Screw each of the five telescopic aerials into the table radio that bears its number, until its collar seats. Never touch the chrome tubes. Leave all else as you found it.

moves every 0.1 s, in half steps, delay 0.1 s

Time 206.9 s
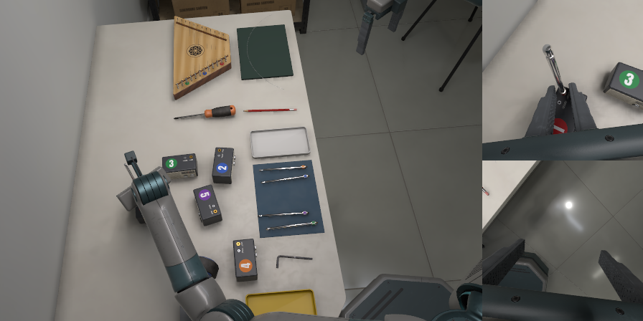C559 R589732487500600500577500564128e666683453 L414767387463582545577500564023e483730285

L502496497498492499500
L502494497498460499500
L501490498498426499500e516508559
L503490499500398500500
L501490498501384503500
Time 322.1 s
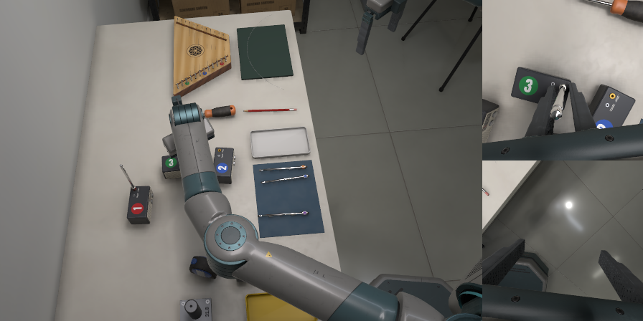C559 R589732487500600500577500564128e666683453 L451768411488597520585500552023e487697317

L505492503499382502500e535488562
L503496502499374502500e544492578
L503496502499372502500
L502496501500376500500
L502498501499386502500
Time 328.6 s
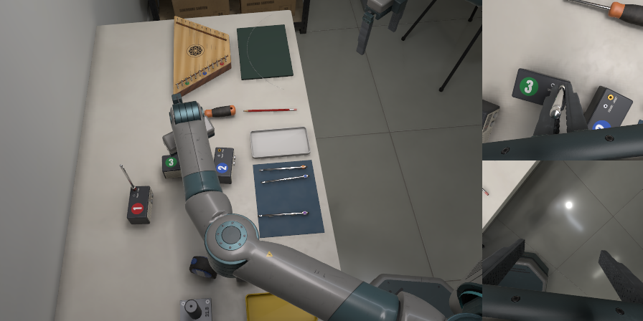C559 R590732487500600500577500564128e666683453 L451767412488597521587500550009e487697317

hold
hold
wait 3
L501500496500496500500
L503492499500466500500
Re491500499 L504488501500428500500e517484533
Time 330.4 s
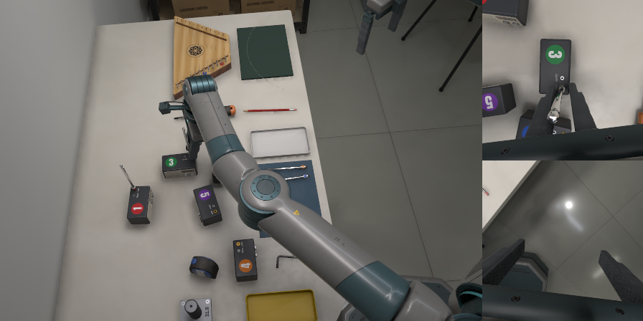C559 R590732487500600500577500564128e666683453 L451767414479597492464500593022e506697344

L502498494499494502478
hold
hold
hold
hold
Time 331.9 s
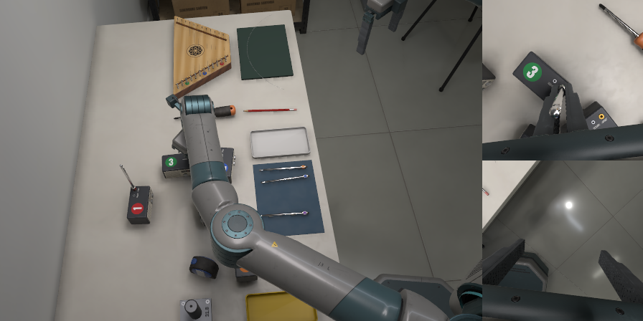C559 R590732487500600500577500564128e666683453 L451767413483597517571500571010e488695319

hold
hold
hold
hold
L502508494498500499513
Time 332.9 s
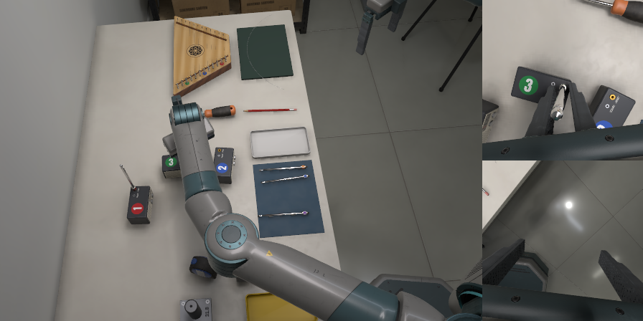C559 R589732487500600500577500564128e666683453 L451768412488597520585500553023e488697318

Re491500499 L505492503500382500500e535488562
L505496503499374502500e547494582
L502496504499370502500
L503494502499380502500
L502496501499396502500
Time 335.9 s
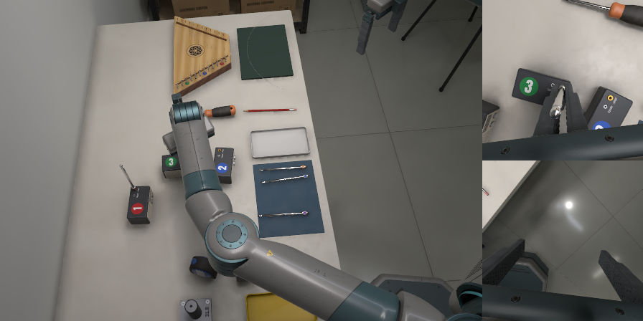C559 R590732487500600500577500564128e666683453 L451767413488597521587500550010e487696317

hold
hold
L502498497
L504496498499484502500
L503492499499446502500
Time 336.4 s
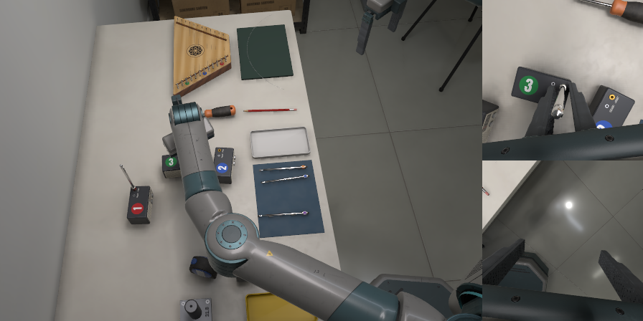C559 R589732487500600500577500564128e666683453 L451768412489597520586499550023e488697318

L505490503500410500500
L505490503500386500500e533488558
L505494503500376500500e543492577
L502496504499372502500
L503496502499376502500
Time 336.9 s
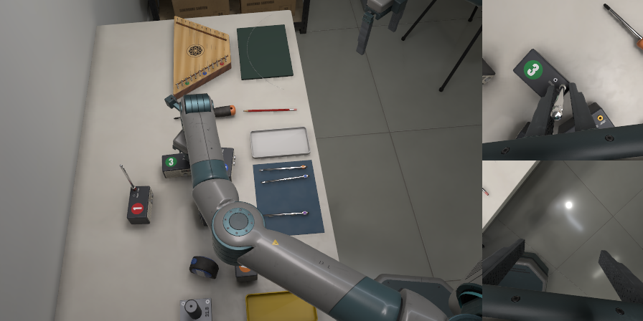C559 R590732487500600500577500564128e666683453 L451767413479597508537500593023e493694327

L504498501499392502500
L503498499501406503500
L501498498501422503500
L502498497499446502500
hold
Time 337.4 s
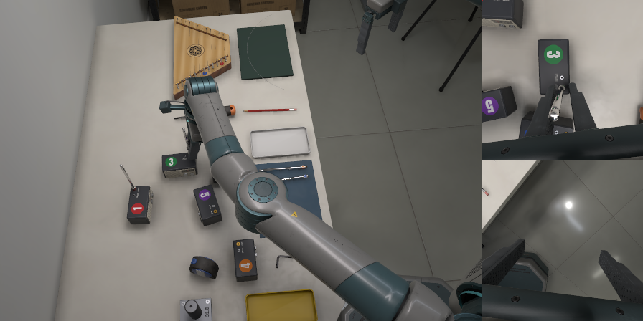C559 R590732487500600500577500564128e666683453 L451767414478597493467500594023e506696344

hold
L502498494502496501477
hold
hold
hold
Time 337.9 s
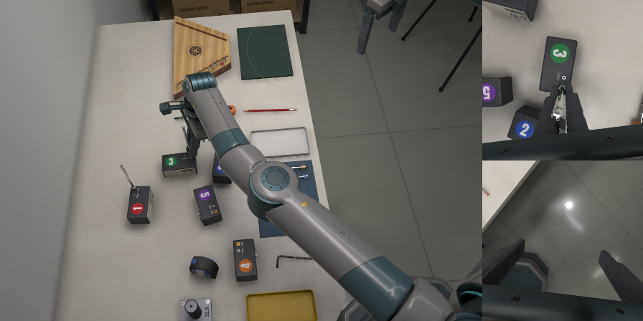C559 R590732487500600500577500564128e666683453 L451767414479597491459500591009e508697346

L503498495500506500500
L503502492500526500500
Re491500499 L504506491500552500500e454494450
L502508489500584500500e436492423
L502508489500612500500e432492414
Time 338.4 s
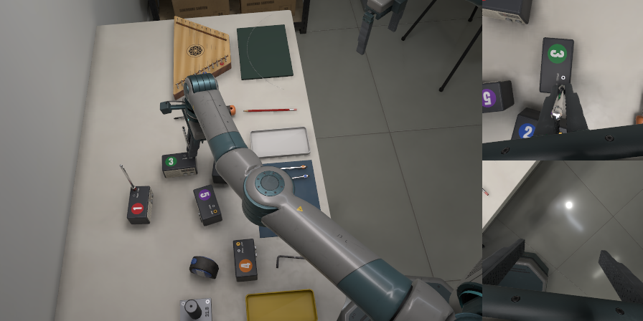C559 R590732487500600500577500564128e666683453 L451767414477597493470500596009e503696341

L502506489498630499500
L501506488498638499500
L501506488498638499500
L499506490498632499500
L499506490498608499500e485516476
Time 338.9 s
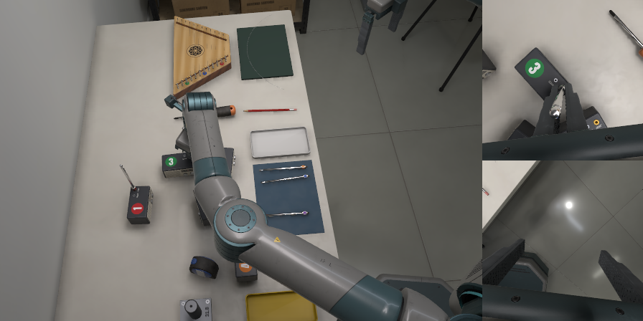C559 R590732487500600500577500564128e666682453 L451767413480597513554500584009e490695322

L501506491498568499500
hold
hold
hold
hold
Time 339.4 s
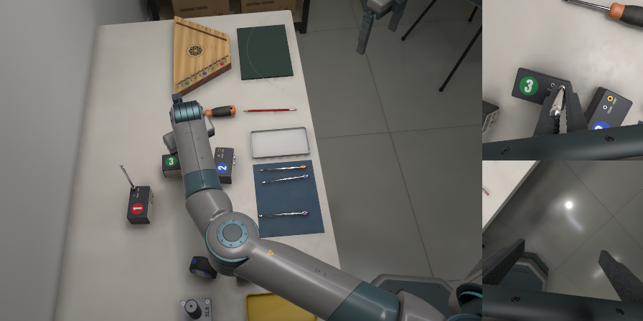C559 R590732487500600500577500564128e666683453 L451767413488597521587500550009e488696318

L502506494498500499513
hold
L501500496498494499500
L503494499500460500500
L504490501499422502500
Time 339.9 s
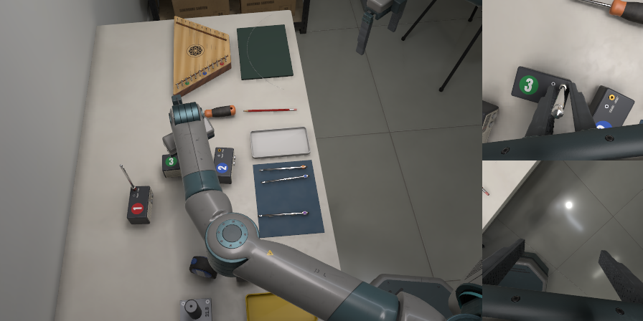C559 R589732487500600500577500564128e666683453 L451768412489597520586499552022e488696318

L505490503499392502500
L507492504500378500500e539492572
L505494503500372500500e551492582
L503496502499372502500
L503496502499386502500
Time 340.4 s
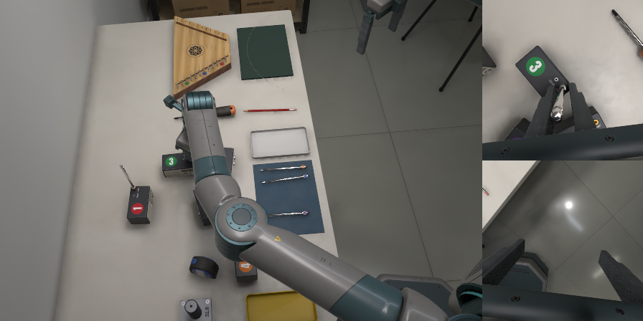C559 R590732487500600500577500564128e666682453 L451767413478597506526500597022e495694330

L502498501499404502500
L503498499501420503500
L501498498501436503500
L502498497501460503500
hold
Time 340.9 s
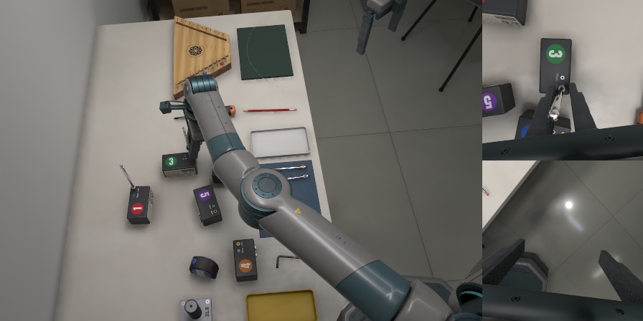C559 R590732487500600500577500564128e666682453 L451767414478597493467500595022e505696342

L503498495500494500500
L502498494500498500478
hold
hold
hold
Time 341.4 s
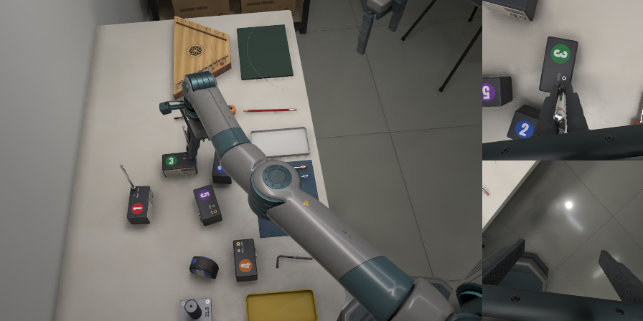C559 R590732487500600500577500564128e666682453 L451767414479597490459500591009e509697347

L504500493500512500500
L504504493500534500500
L504508491500562500500
L502508489501592498500e428494416
Re490508501 L503508488501616498500e430494407
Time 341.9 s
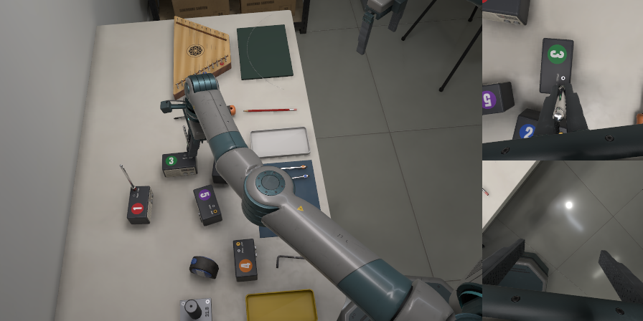C559 R590732487500600500577500564128e666682453 L451767414476597495479500598009e500695337

L502508489499632497500e439500411
L502508489499640497500e450508423
L502508489498638499500
L499508490498630499500
L501508491498596499500
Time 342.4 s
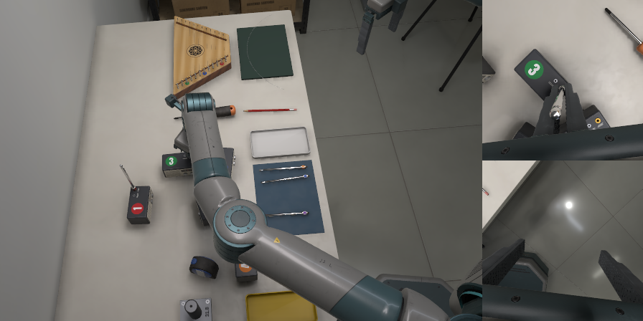C559 R590732487500600500577500564128e666683453 L451767413482597516565500576009e489695320

L501508491498556499500
hold
hold
hold
hold
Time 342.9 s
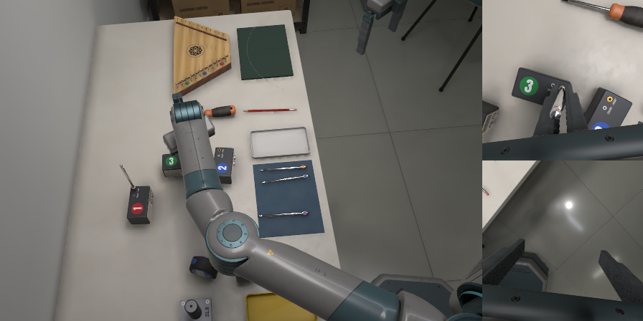C559 R590732487500600500577500564128e666683453 L451767413488597521586500550009e488696318

L503508492498500499513
hold
hold
L499496497
L501492498500486500500
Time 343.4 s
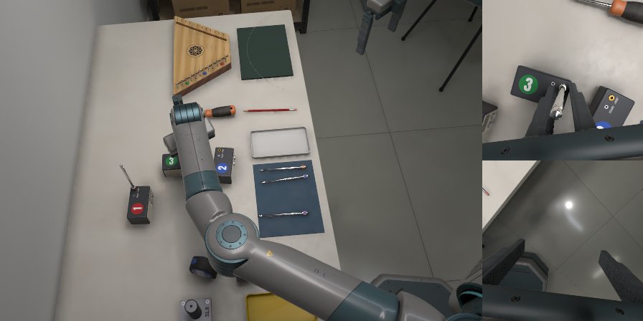C559 R589732487500600500577500564128e666683453 L451769412488597520587500550022e488697318

L503490499500448500500
Re491500499 L506490502500412500500e523486542
L505492503500386500500e532486557
L505494503500376500500e542490574
L503494502499372502500
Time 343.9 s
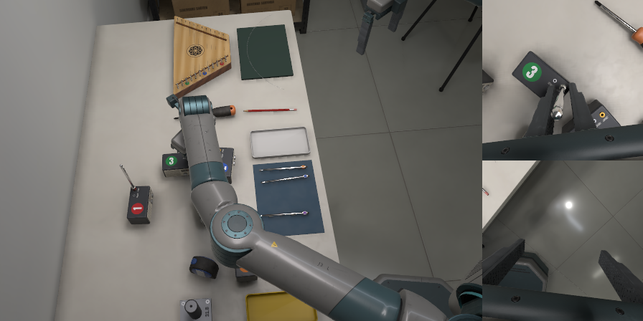C559 R590732487500600500577500564128e666683453 L451768413481597513554499584022e490695322

L503496502499376502500
L503498502499388502500
L502498501499398502500
L503498499499422502500
hold
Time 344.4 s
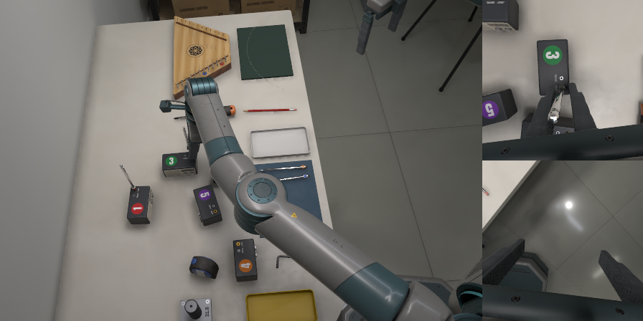C559 R589732487500600500577500564128e666683453 L451767414478597494475500597022e501695338

L504498493
L503498492502494501478
hold
hold
L502498494500500500500
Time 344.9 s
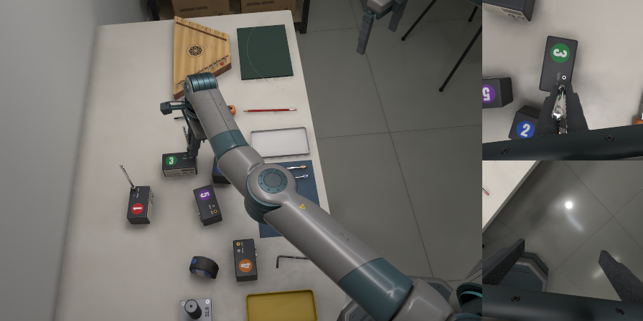C559 R590732487500600500577500564128e666683453 L452767414479597492462500592010e506696344

hold
L502500494500518500500
L503506492500546500500
L501506491500580500500e441494434
Re491498499 L502508489500608500500e435492418
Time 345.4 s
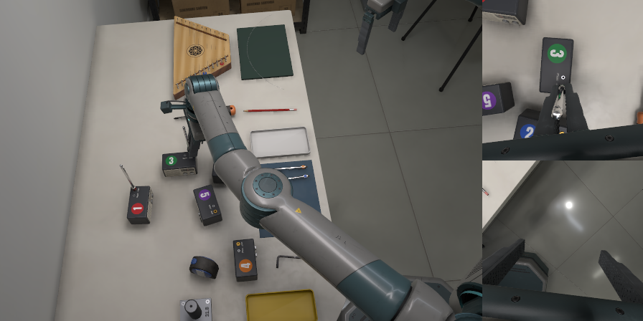C559 R590732487500600500577500564128e666683453 L452767414477597494475500597010e504696341

Re491506499 L502508489500626500500e436496416
L499506490498634499500e448506422
L499506490498634499500e460514435
L498506492498630499500e472518452
L498506492498612499500
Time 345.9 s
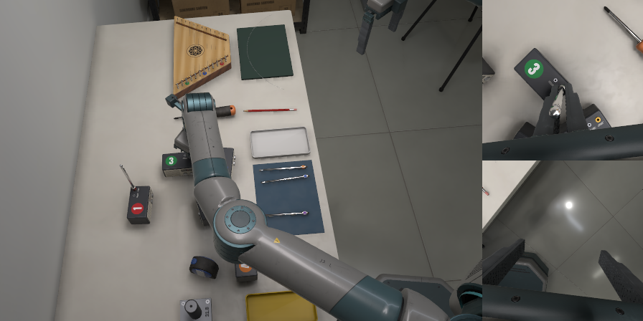C559 R590732487500600500577500564128e666683453 L451767413481597514559500581010e491694324

L500506493498576499500
hold
hold
hold
hold
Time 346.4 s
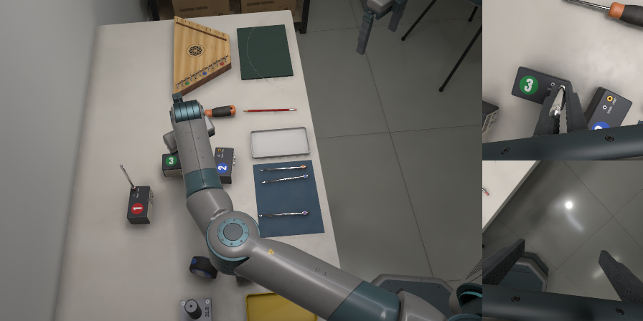C559 R590732487500600500577500564128e666683453 L451767413488597521587500550010e488696318

L502506494498500499513
hold
L501504496500500500500
hold
L501496498500498500500
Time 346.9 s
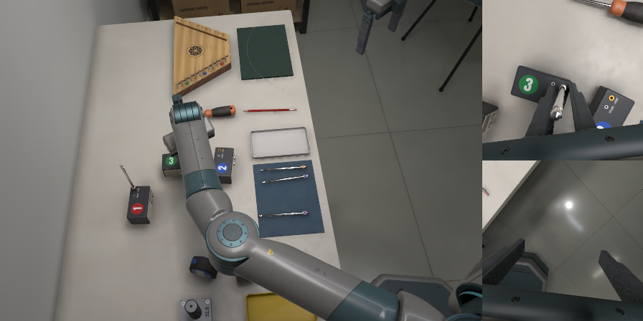C559 R589732487500600500577500564128e666683453 L451768412489597520587500550023e488697318

L503494499500468500500
L504490501500432500500
L506490502500400500500e525486545
L505492503500382500500e537484560
L505494503499374502500
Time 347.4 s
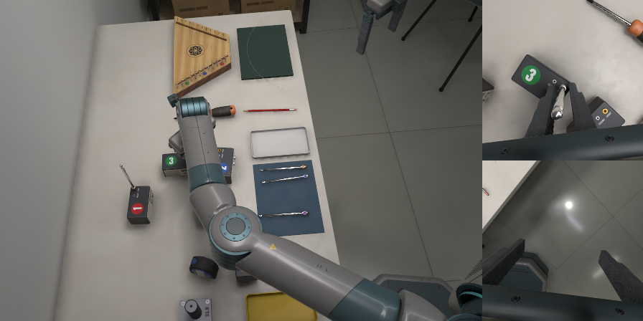C559 R589732487500600500577500564128e666683453 L451768413482597514562500578023e489695321

L502496504499372502500
L503498502499382502500
L503498499499398502500
L503498499501412503500
L501496498501434503500
